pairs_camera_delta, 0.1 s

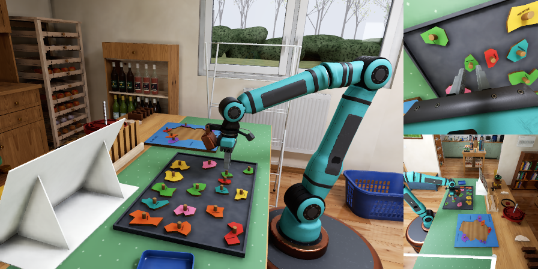R 102 118 1068, -4 94 34, -27 31 -91, 24. Camera 527, 4 -94 -33

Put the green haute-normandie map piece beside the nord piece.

position x=+0 y=+6 z=+2
